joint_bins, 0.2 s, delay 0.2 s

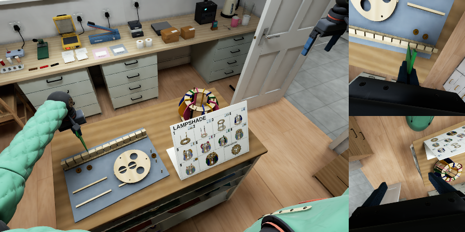R joints 144 63 -122 112 -63 98 -136, 630 -390 537, 0 0 -100, 0 100 0, 110. L joints 107 72 -117 91 95 -78 27, 758 641 192, 1 -1 -100, -19 98 -1, 3. Torso joints 750. Base. Camera 107 410 970, 61 -22 -76, -31 -95 3

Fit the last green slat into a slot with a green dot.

128 128 128 128 128 128 128 255 136 127 137 128 130 111 126 0 128 128 128 128
